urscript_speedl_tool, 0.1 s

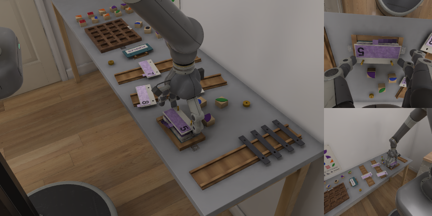R 25 666 726, -1 100 2, -47 -2 88, 114, tips 0 -71 176, 30 95 177, 0 66 178, -30 94 176. Camera 723, -4 66 75, 100 7 0

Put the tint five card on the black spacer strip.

speedl(in_tool([-0.002, 0.001, 0.033, 0.00, 0.00, 0.00]), a=5)
rq_move(90)
set_thumb([0.000, 0.000, 0.000])
set_index([0.000, 0.000, 0.000])
set_middle([0.000, 0.000, 0.000])
set_ring([0.000, 0.000, 0.000])
